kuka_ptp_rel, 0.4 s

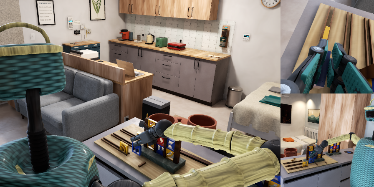R joints 113 66 61 127 90 28 5, 674 -158 120, 43 64 -64, 83 -56 -1, 11. Torso joints 691. Base. Camera -429 -320 821, 93 12 -36, 15 -99 4

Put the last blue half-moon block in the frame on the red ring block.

PTP_REL {A1 5.97, A2 1.78, A3 5.41, A4 -1.89, A5 12.75, A6 8.54, A7 -6.22}
GRIP(0.2)
SET_torso({t1 -2.1})
